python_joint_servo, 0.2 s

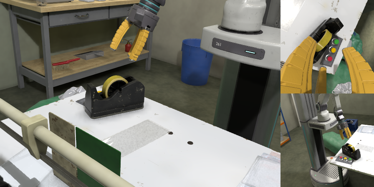R joints 24 38 131 -15 108, 449 -171 944, 40 -18 -90, 65 -63 42, 61. Torso joints 573. Camera 1055 465 1212, -67 -62 -41, -70 71 5
arm.servo_j([0.415, 0.657, 2.294, -0.265, 1.894])
arm.gripper.move(0.061)
torso.move(0.573)

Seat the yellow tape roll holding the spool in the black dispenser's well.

finish()
